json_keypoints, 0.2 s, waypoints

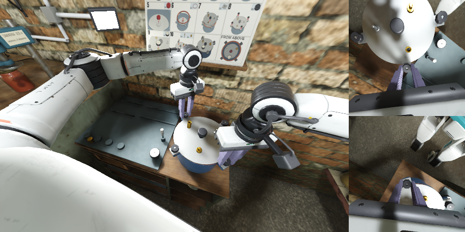R 370 -58 172, 0 0 -100, -49 87 0, 29. L 523 153 172, 0 0 -100, -77 64 0, 28. Base. Head 25 46. Camera 143 34 567, 63 29 -72, 42 -91 0
{"right": {"points": [369.4, -57.4, 291.9, 381.8, -79.0, 172.0, 357.9, -36.6, 171.8]}, "left": {"points": [522.9, 153.2, 291.6, 504.3, 167.9, 171.6, 541.0, 137.5, 171.6]}, "base": [0.0, 0.0, 0.000], "head": [0.436, 0.805]}

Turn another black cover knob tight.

{"right": {"points": [369.9, -56.8, 292.5, 370.2, -75.2, 172.6, 369.9, -39.5, 172.4]}, "left": {"points": [522.6, 153.3, 289.7, 516.0, 169.8, 169.7, 530.2, 136.8, 169.7]}, "base": [-0.5, 0.0, 0.000], "head": [0.436, 0.800]}
